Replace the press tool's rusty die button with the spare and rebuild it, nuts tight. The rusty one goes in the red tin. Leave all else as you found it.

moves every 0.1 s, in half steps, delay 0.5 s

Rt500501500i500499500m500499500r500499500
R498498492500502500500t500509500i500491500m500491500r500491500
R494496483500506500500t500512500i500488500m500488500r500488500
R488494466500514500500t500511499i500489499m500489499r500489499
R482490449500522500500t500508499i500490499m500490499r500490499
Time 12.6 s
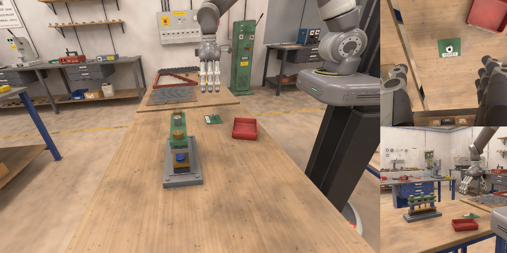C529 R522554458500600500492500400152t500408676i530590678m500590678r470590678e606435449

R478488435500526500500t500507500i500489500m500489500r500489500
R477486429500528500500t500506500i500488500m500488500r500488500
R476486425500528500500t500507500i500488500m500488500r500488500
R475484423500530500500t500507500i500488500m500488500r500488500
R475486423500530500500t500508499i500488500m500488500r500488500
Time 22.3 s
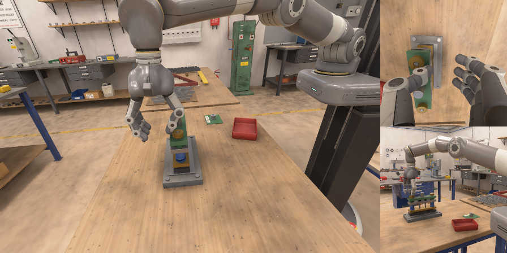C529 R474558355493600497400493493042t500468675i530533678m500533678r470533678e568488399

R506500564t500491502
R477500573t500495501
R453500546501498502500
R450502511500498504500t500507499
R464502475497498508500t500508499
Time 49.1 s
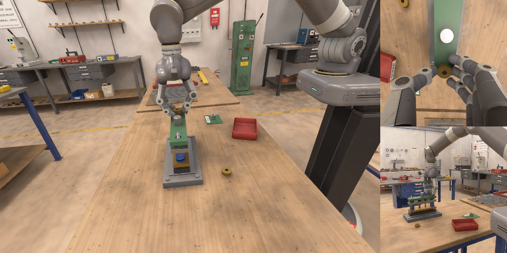C529 R487558392500600500400500493028t500475676i530519678m500526678r470519678e578460417

R500474500
R504462500i500499500r500499500
R511458499m500491498
R528478498
R547500496m500490497
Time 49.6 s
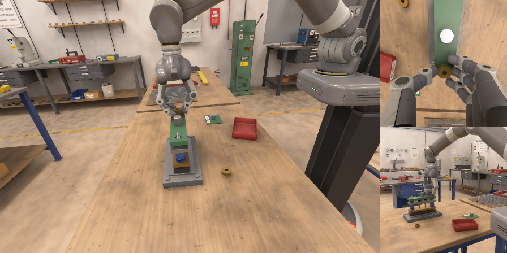C529 R487557392500600500400500493027t500476676i530516677m500526678r470516677e578460417

R565524491i500499500m500489497r500499500
R576540488
R579552489
R577558490
R569568492
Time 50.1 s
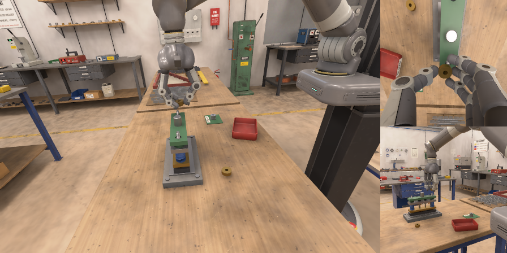C529 R493550392500600500400500493026t500477676i530516677m500527679r470516677e584453418

R558576492
R546584494
R534588497
R521586499
R511574499
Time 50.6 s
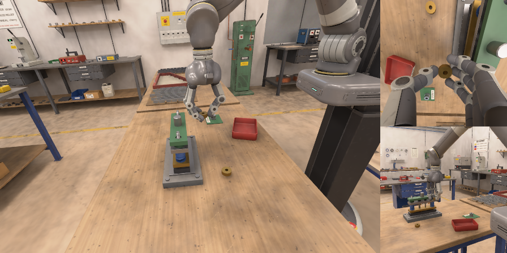C529 R514566390500600500400500493026t500477676i530515677m500527679r470515677e593445418

R504554500
R500536500
R500522500
R500512500t500505499m500491498
R500504500t500502499m500497499
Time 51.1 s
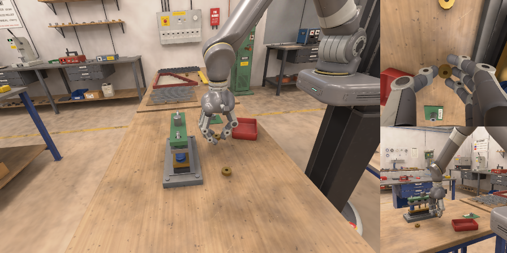C529 R522589389500600500400500493026t500477676i530515677m500527679r470515677e588451414

Rt500499500i500501500m500501500r500501500
Rt500498500i500503500m500503500r500503500
Rt500497500i500504500m500504500r500504500
Rt500496500i500505500m500505500r500505500
Rt500490500i500514501m500511500r500514501
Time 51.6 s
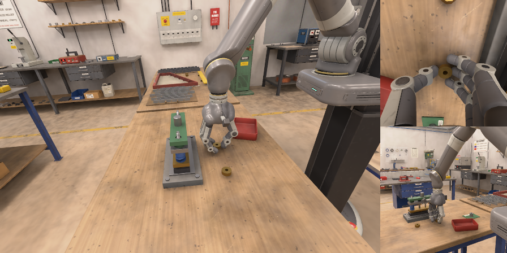C529 R522595389500600500400500493027t500477676i530515677m500527679r470515677e585454413

Ri500514501m500510499r500514501
Rm500509499
Rm500502499
Ri500502500m500496500r500502500
Rm500493500
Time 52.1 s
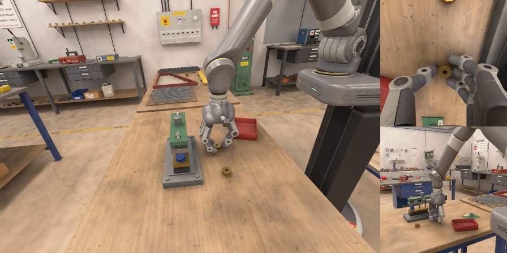C529 R522595389500600500400500493038t500471676i530522677m500533679r470522677e585454413

hold
hold
R501488502t500496500i500505500m500503500r500505500
R501470502t500490500i500510500m500509500r500510500
R500442500
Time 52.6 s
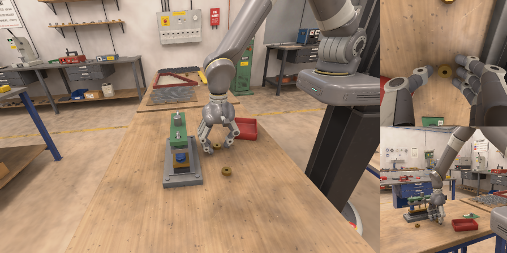C529 R522595389500600500400500493048t500465676i530532678m500536678r470532678e585454413

R497420499
R492408497
R487404495
R479406492
R470408488
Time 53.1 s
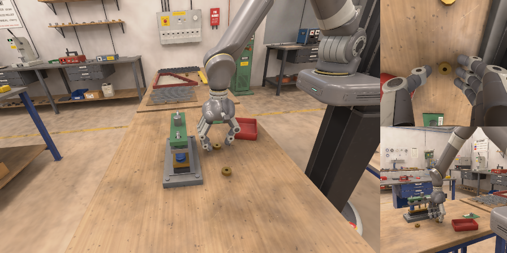C529 R522588389500600500400500493059t500458676i530540678m500540678r470540678e588450414

R457416483
R445424477
R431440471
R420456467
R416476467
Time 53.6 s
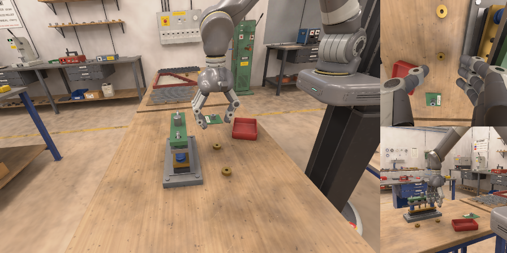C529 R517562387500600500400500493064t500455676i530542678m500542678r470542678e597443418

R418490468
R437504475
R457518483
R478544491
R492564497
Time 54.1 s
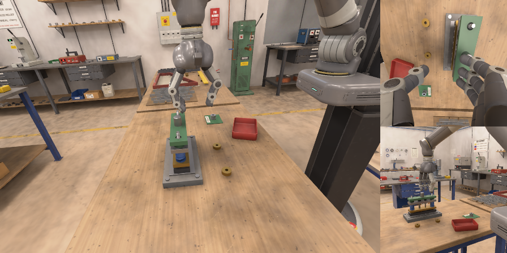C529 R498546378500600500400500493064t500455676i530542678m500542678r470542678e587452413

R497566499
R500556500
R501540502
R501524502
R500510500
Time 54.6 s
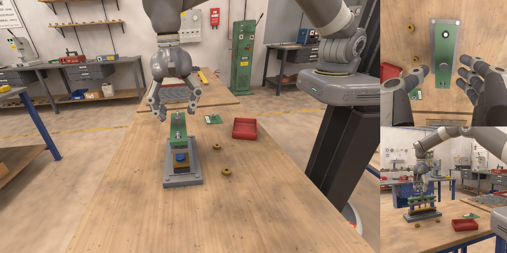C529 R488555374501600500400501493064t500455676i530542678m500542678r470542678e577465409

hold
hold
Rt500509500i500492500m500492500r500492500
Rt500512500i500488500m500488500r500488500
Rt500512500i500488500m500488500r500488500
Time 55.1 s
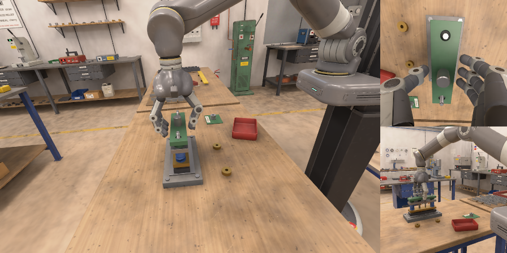C529 R488565374500600500400500493064t500455676i530542678m500542678r470542678e575467409

Ri500494500m500493500r500494500
Rt500508497i500498499m500498499r500498499
Rt500520493i500492497m500492497r500492497
Rt500531488i500486496m500486496r500486496
Ri500485496m500485496r500485496
Rt500531489i500483496m500483496r500483496
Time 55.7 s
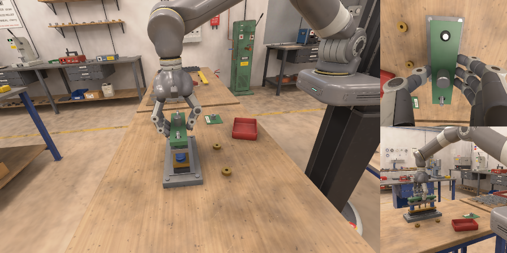C529 R487564374500600500400500493047t500463677i530533678m500533678r470533678e575467409

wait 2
R500488500
R500476500
R500452500
R501428502
R502422499
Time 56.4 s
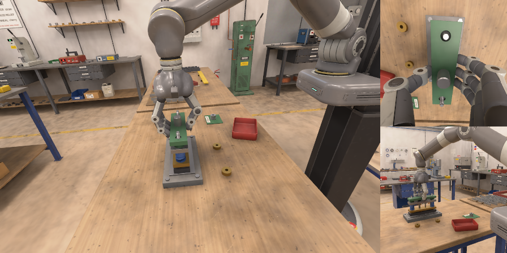C529 R488565374500600500400500493044t500466675i530532677m500533678r470533677e576467409

R505422496
R511440481
R522462467
R535488448
R545502432
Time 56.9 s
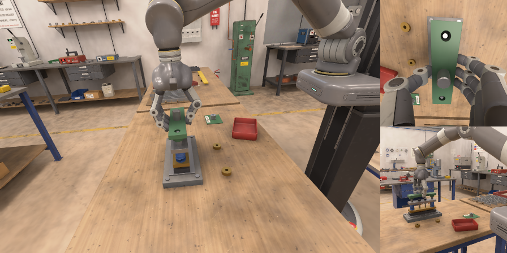C529 R488555374500600500400500493044t500466675i530533678m500533678r470533678e578464410

R550514423
R550518423
R549522426
R549524426
R551528425
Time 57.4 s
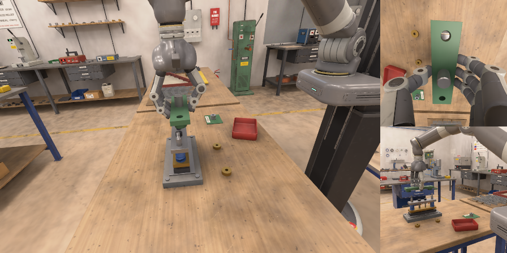C529 R493547365500600500400500493044t500466675i530533678m500533678r470533678e582460405

R549532426
R546536429
R545540432
R544546435
R542552438
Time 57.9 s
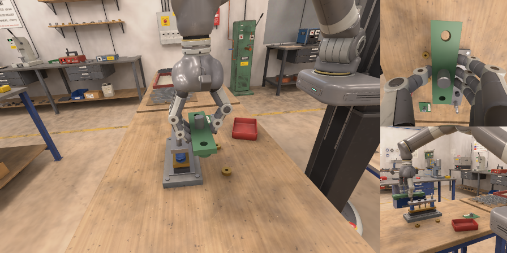C529 R507555343500600500400500493044t500466675i530533678m500533678r470533678e587461396

R534560446
R530566455
R523566469
R515564480
R506550493
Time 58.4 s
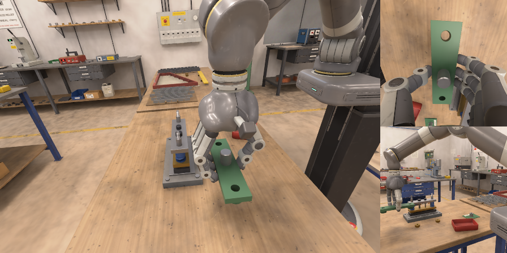C529 R520569324500600500400500493044t500466675i530533678m500533678r470533678e590468385

R502534499
R501516502
R502512504t500523493i500487497m500487497r500487497
R501504502t500508498i500496499m500496499r500496499
Rt500499500i500501500m500501500r500501500
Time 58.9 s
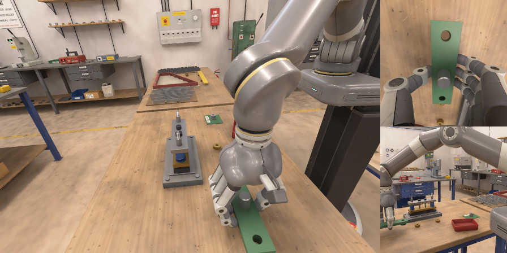C529 R527590314500600500400500493044t500466675i530533678m500533678r470533678e589479378

Rt500498500i500502500m500502500r500502500
Rt500498500i500504500m500504500r500504500
Rt500497500i500505500m500505500r500505500
Rt500492500i500508500m500508500r500508500
Ri500506500r500506500
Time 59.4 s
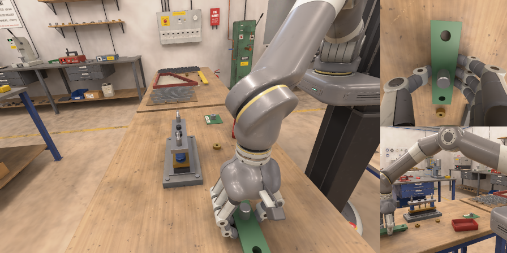C529 R527595314500600500400500493045t500464676i530533678m500533678r470533678e588480377

Rt500495500
hold
hold
hold
R500484500
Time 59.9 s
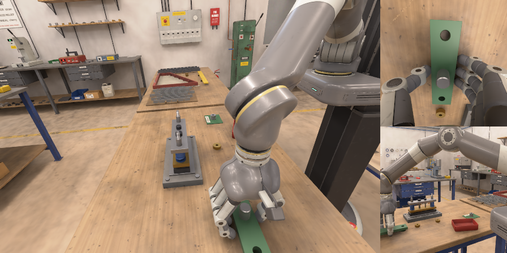C529 R527595314500600500400500493058t500458676i530540678m500540678r470540678e588480377

R500466500
R501438502
R500418504
R491404513
R483404526
R474414543
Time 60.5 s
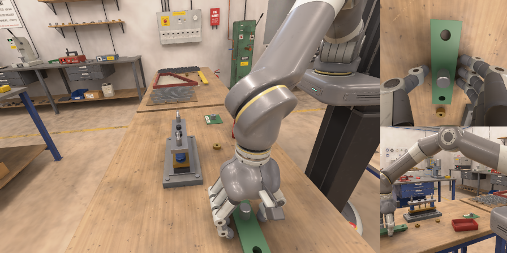C529 R527593314500600500400500493064t500455676i530542678m500542678r470542678e589479378

R464426559
R457438569502500499500
R454450575
R450462581
R447470585
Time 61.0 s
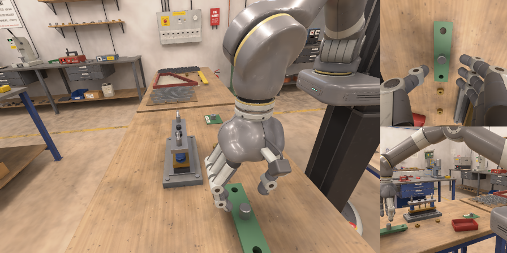C529 R524569318500600499400500493064t500455676i530542678m500542678r470542678e592467384

R447476585
R446482583
R445488586
R446496587
R447510585
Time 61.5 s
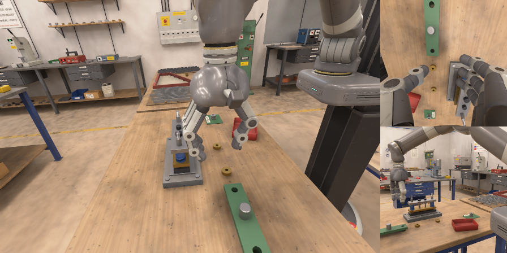C529 R511554338500600500400500493064t500455676i530542678m500542678r470542678e588460396

R449526579
R460548561
R475564541
R489568519
R497560504
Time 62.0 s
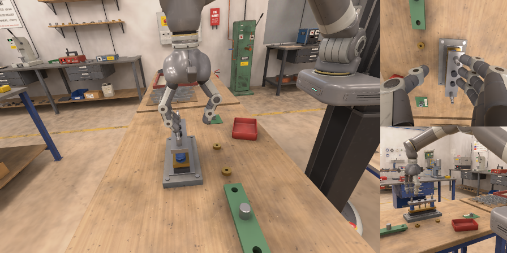C529 R496551362500600500400500493064t500455676i530542678m500542678r470542678e581462406

R500544500
R501524502
R501510502
hold
hold
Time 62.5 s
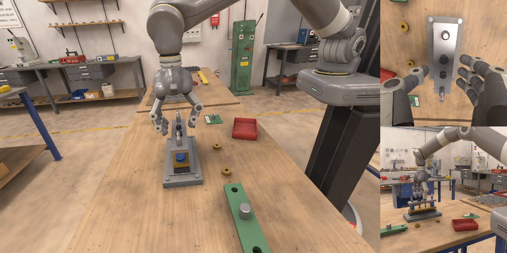C529 R488566374501600500400501493064t500455676i530542678m500542678r470542678e575468408

Rt500504500i500496500m500496500r500496500
Rt500512500i500488500m500488500r500488500
Rt500512500m500488500r500488500
Rt500512500i500488500m500488500r500488500
Rt500504499i500499500m500499500r500499500
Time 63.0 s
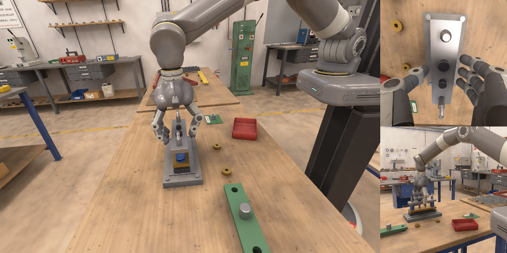C529 R488571374500600500400500493064t500455676i530542678m500542678r470542678e574469408

Rt500516495i500494498m500494498r500494498
Rt500528490i500488496m500488496r500488496
Rt500530488i500485495m500485495r500485495
Rt500532488i500482495m500482495r500482495
hold
hold
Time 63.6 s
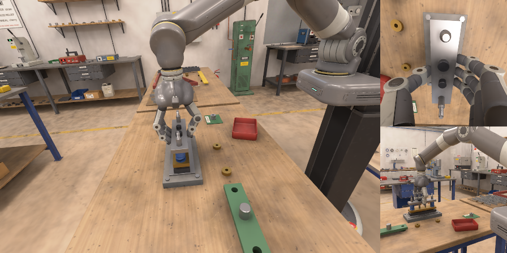C529 R487571374500600500400500493047t500463676i530533679m500533679r470533679e574469408

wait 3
R498496501
hold
hold
R500488500
R500474500
R500450500
R501428502
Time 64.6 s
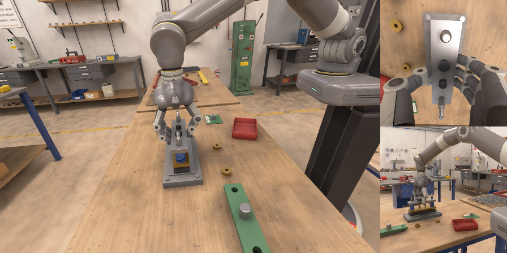C529 R487571374500600500400500493044t500465675i530532678m500532678r470532678e574469408

R501410502
R502410499
R511432499
R521458499
R540486496
R559504494
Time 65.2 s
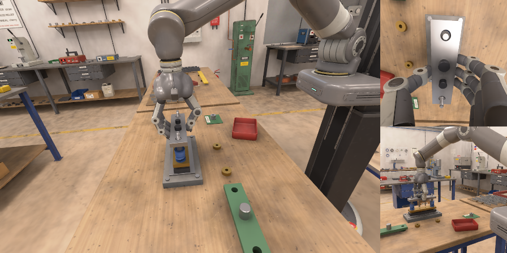C529 R487561374500600500400500493044t500465675i530532678m500532678r470532678e577465409

R572524493500498500500
R579538494
R580550495
R574554493
R568560494500498500500
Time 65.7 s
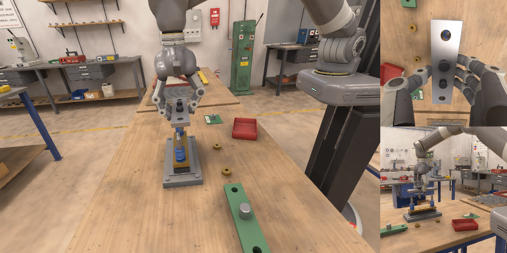C529 R494551374500600500400500493044t500465675i530532678m500532678r470532678e584456410

R557568495
R540566496e498510481
R524560500
R512546501
R504534503
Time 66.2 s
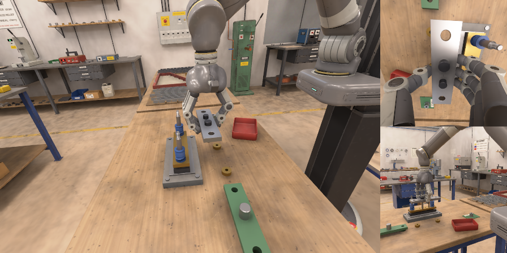C529 R515566372499600500400499492044t500465675i530532678m500532678r470532678e593448410

R500524500
R500524500
R501522502
R501520502
R503514501
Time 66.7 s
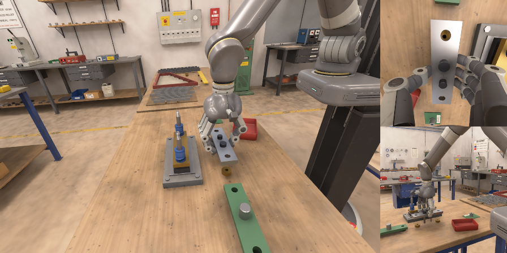C529 R523584372500600500400500491044t500465675i530532678m500532678r470532678e590452406

R502512499t500524493i500487497m500487497r500487497
R500506500t500508498i500495499m500495499r500495499
Rt500499500i500501500m500501500r500501500
Rt500498500i500502500m500502500r500502500
Rt500498500i500503500m500503500r500503500
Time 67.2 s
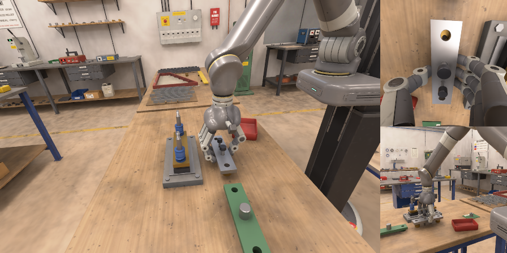C529 R522592372500600500400500491044t500465675i530532678m500532678r470532678e587456405

Rt500497500i500504500m500504500r500504500
R503500501t500492500i500508500m500508500r500508500
hold
Rt500495500
hold
hold
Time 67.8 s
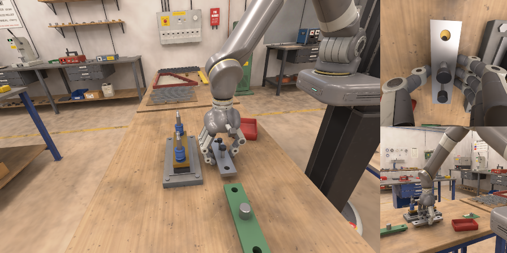C529 R522593371499600500400499491051t500462676i530536678m500536678r470536678e587456405

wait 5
R500488500
R500468500
R500440500
R496420502
R478422504
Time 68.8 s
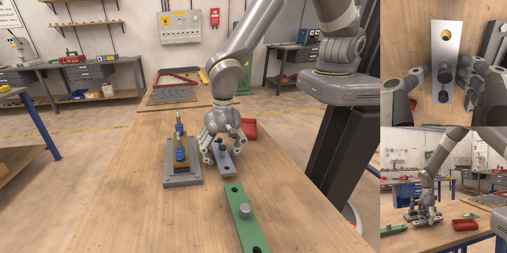C529 R523593372500600500400500491064t500455676i530542678m500542678r470542678e587456405

R453434504
R428456507501502497500
R411476509
R401492510
R402506509
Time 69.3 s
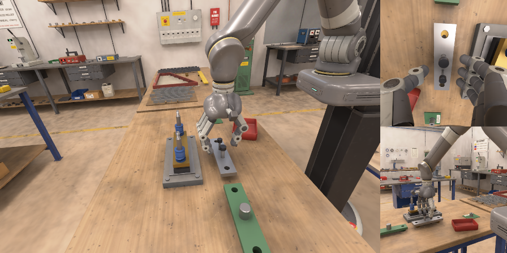C529 R521577372499600500400499491064t500455676i530542678m500542678r470542678e592450408

R418522508
R436534506499502503500
R464544504
R489548501
R500538500
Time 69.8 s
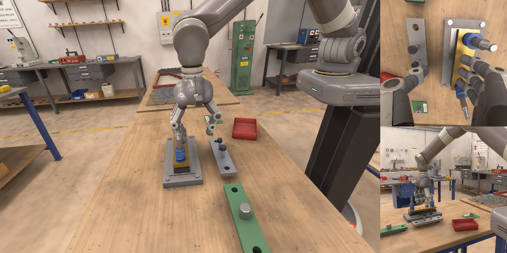C529 R496571373501600501400501492064t500455676i530542678m500542678r470542678e580462408

R502522499
R502510499
hold
R500500500
Rt500504500i500496500m500496500r500496500
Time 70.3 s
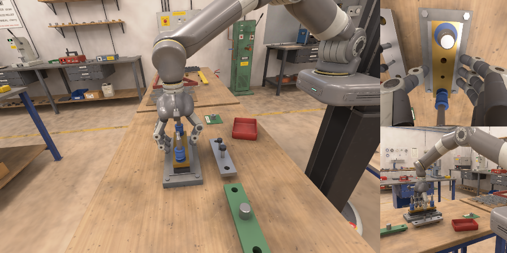C529 R487582374500600500400500493064t500455676i530542678m500542678r470542678e572473407

Rt500512500i500488500m500488500r500488500
Ri500488500m500488500r500488500
Rt500512500i500488500m500488500r500488500
Rt500504499i500499499m500498499r500498499
Rt500516495i500493498m500493498r500493498
Rt500528490i500487496m500487496r500487496
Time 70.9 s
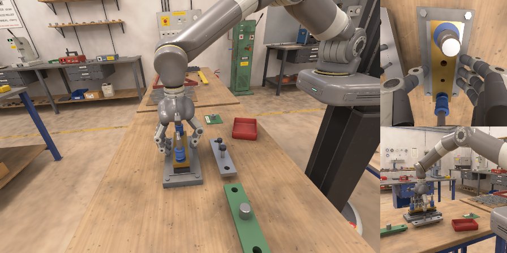C529 R488583374500600500400500493061t500457676i530541678m500541678r470541678e572474407

Rt500531489i500485496m500484496r500485496
Rt500532488i500482495m500482495r500482495
hold
hold
hold
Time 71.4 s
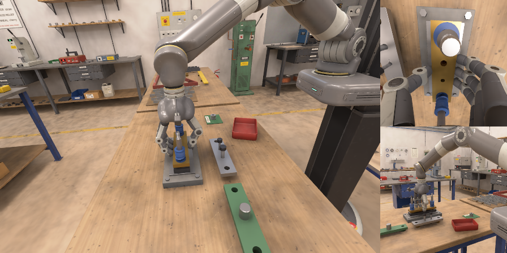C529 R488584374500600500400500493045t500465676i530533678m500533678r470533678e572474407

R500490500
R500478500
R500456500
R500430500
R501404502
R501396502
R500400500
R500408500
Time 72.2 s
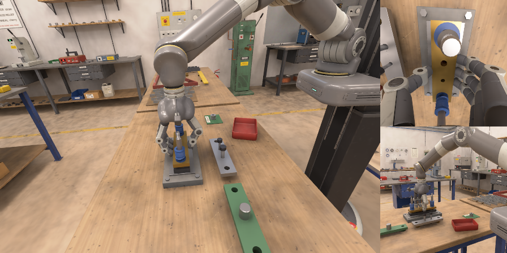C529 R488582374500600500400500493044t500465675i530532678m500532678r470532678e573472407

R502424499
R506440499
R518462496
R531478492
R553494486
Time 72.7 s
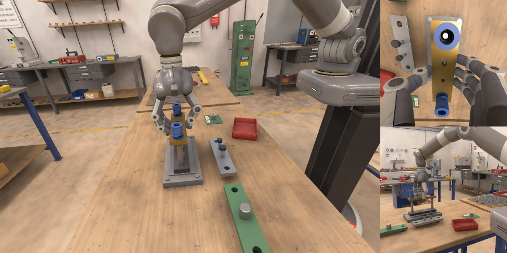C529 R487559374499600500400499493044t500465675i530532678m500532678r470532678e578464409

R568506481
R580518477
R584524476
R585528478
R583528478
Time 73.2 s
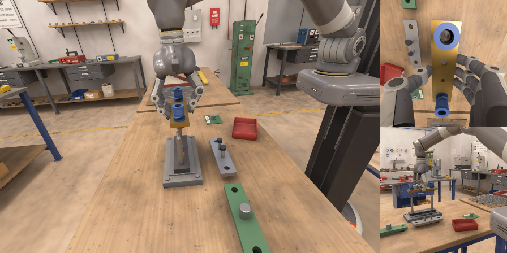C529 R492549372500600500400500493044t500465675i530532678m500532678r470532678e584457409

R580528477
R580530477
R580534477
R578538478
R576542479
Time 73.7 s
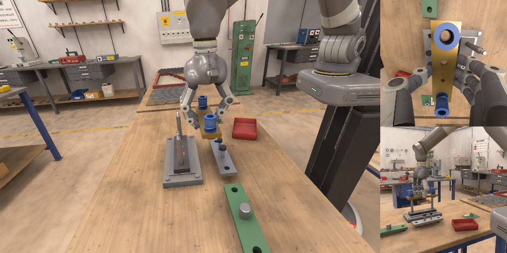C529 R515557367499600500400499493044t500465675i530532678m500532678r470532678e596447409

R573546481
R568552481
R561556484
R545558488
R530556493
